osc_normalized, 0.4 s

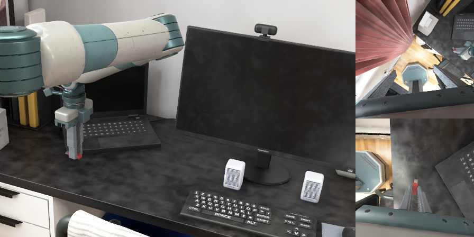R 512 -465 75, 0 0 -100, 62 -79 0, 17. L 518 -73 460, 0 0 -100, 0 -100 0, 128. Camera -749 -136 851, 79 -43 -44, -44 -89 7

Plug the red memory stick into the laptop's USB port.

[0.125, 0.042, 0.033, -0.005, -0.014, -0.434, 1.00, 0.000, 0.000, 0.000, 0.000, 0.000, 0.000, -1.00]
